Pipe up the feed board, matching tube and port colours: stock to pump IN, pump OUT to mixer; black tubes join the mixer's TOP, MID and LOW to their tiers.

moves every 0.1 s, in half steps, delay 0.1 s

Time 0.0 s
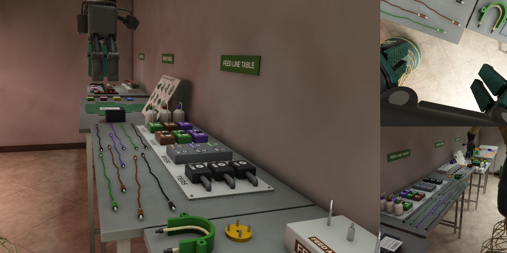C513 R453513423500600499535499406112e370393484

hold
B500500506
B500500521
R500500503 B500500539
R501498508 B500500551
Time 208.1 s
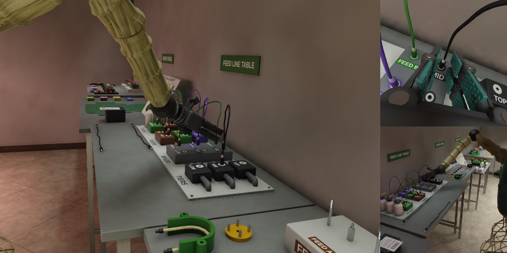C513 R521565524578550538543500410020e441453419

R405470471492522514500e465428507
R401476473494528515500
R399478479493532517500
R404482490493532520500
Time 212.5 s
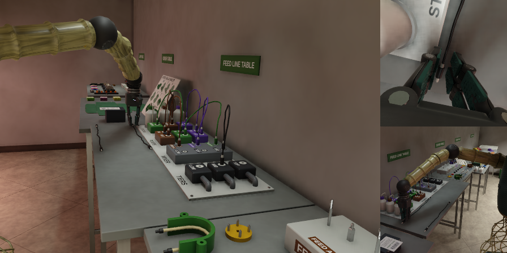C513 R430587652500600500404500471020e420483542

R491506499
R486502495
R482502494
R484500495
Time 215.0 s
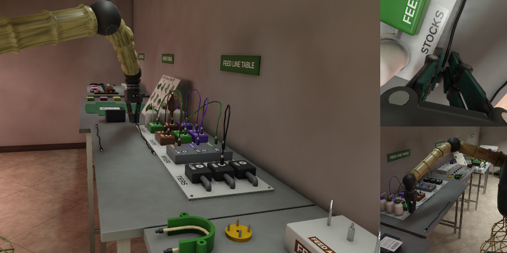C513 R436578630507599489414501449012e427468528

R547482401483470490500
R547482401483470490500
R546482402484470488500e511448444
R544480401487470488500
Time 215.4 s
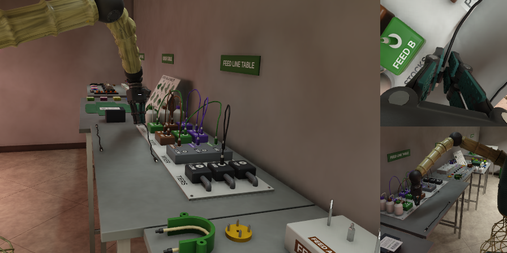C513 R446575608519596481428500431012e431458515

R544480398488470486500
R543482400488470486500
R543482403486470485500
R543482400487470483500
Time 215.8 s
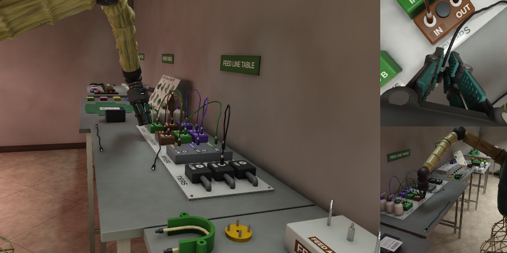C513 R456571586534592479446500416012e433447501

R542482402490470483500
R540482401492470484500
R540482401492470484500e493452428
R539482402493470483500
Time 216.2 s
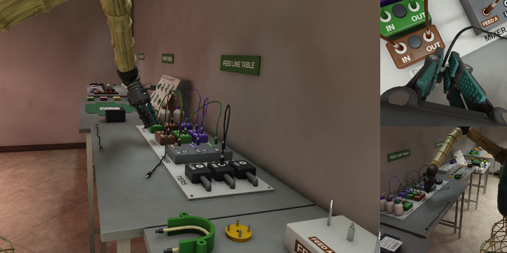C513 R465567564549585483467500406012e433437484

R538482404496470482500
R538484404496472482500
R537484401496472482500
R537484401497470483500e499482396
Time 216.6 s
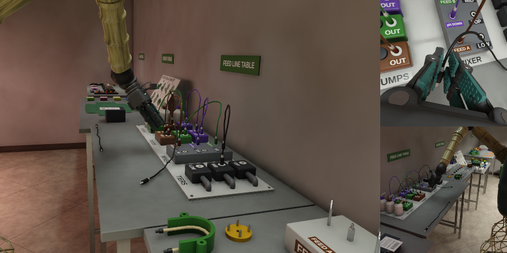C513 R474563542563577493489500401012e431429466

R538482404498470482500e500492384
R540484408501472481500
R547488421501470481500
R558488441501468481500
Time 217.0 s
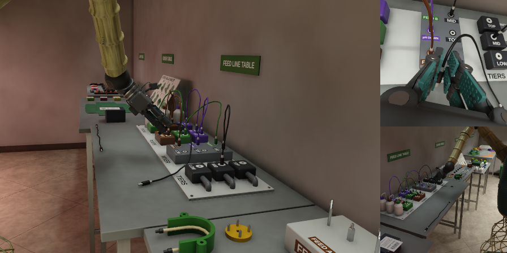C513 R483560522573568509512500401012e431429439

R573490464504468481500e510540398
R581494487507468480500e517554411
R592498510507468480500e521560436
R596502528506470482500e527568456
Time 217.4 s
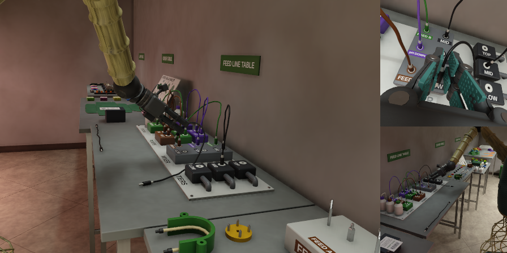C513 R500559518577556530536500407012e434439421

R595510536507472483500
R584520534510476483500
R556532521508484486500
R527536510506492492500
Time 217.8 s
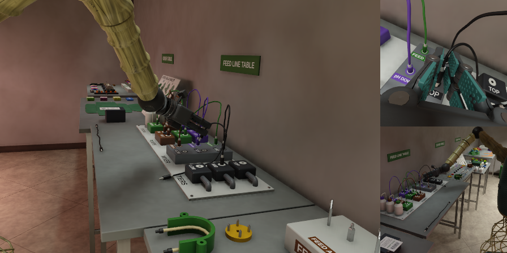C513 R518564524576546546552499414012e440455415

R509528509504496495500
R501516506502498497500
R499506504
hold
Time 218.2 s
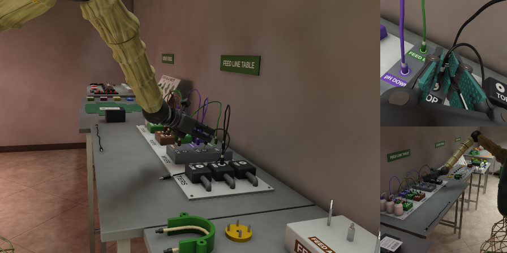C513 R519568525576543548553500415012e443461414

hold
hold
hold
hold
